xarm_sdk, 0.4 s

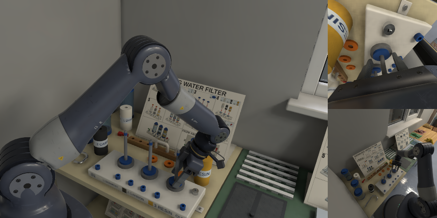R 442 -200 64, -24 41 -88, -86 -50 0, 57. Base. Camera -217 -490 686, 79 42 -45, 50 -87 6
arm.set_servo_cartesian([441.7, -200.5, 64.3, -179.9, 28.3, -59.8])
arm.set_gripper_position(444)
base.move(0.0, 0.0, 0.0)

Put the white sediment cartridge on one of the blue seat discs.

arm.set_servo_cartesian([442.2, -200.6, 145.7, -179.7, 28.2, -59.7])
base.move(0.0, 0.1, 0.0)
